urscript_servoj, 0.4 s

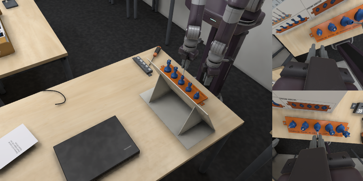R joints -46 52 24 69 0 35 30, 385 150 148, -1 0 -100, 28 -96 0, 8. L joints 20 33 36 101 0 11 -54, 369 303 150, -1 0 -100, -55 -83 1, 18. Torso joints 791. Base. Camera 1100 761 942, -36 -56 -75, -85 53 0
servoj([-0.8052, 0.9096, 0.4204, 1.2130, 0.0015, 0.6038, 0.5174]) # right
rq_move(234) # right
servoj([0.3527, 0.5677, 0.6281, 1.7657, -0.0021, 0.1843, -0.9384]) # left
rq_move(207) # left
set_torso([0.791])
set_base([0.000, 0.000, 0.0000])

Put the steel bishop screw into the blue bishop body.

servoj([-0.8062, 0.9414, 0.4246, 1.1935, 0.0015, 0.5841, 0.5184]) # right
rq_move(255) # right
